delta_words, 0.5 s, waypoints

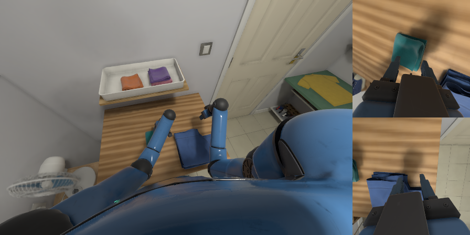R 198 687 458, -14 94 31, 91 0 42, 45. L -128 775 388, -40 92 1, 88 38 30, 58. Base. Camera 1629, 0 84 55, 100 0 0

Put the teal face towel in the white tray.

R up 1 near 1 L left 2 down 18 away 2 tipaway 1 ccw 1 tipright 10 B500500500
